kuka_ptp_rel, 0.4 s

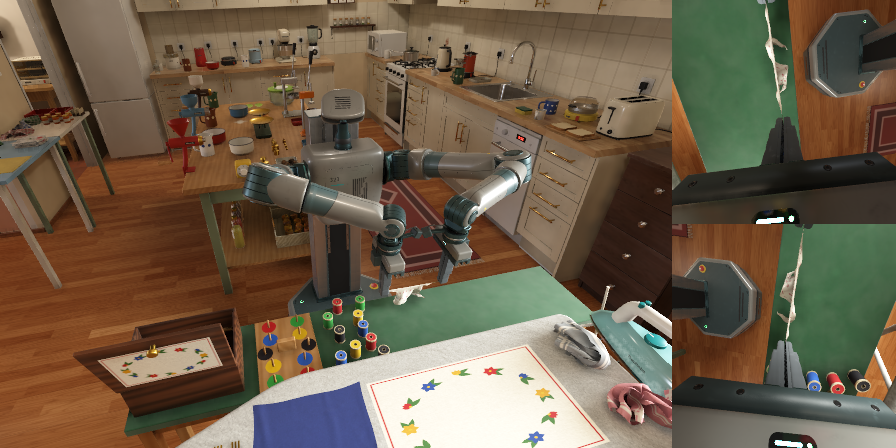R joints 117 16 -115 95 -59 75 -21, 571 -31 876, -10 0 -100, 100 -2 -10, 2. L joints 107 34 -100 101 109 -90 -25, 574 163 875, -11 0 -99, -99 0 11, 2. Torso joints 524. Base. Camera 1322 -366 1633, -82 21 -54, 27 96 -3

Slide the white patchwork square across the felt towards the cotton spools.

R: PTP_REL {A1 -3.22, A2 -1.20, A3 -1.54, A4 -3.63, A5 -4.38, A6 -2.67, A7 -1.49}
R: GRIP(0.0)
L: PTP_REL {A1 -2.57, A2 -1.16, A3 -1.71, A4 -3.50, A5 -4.63, A6 3.50, A7 -2.47}
L: GRIP(0.3)
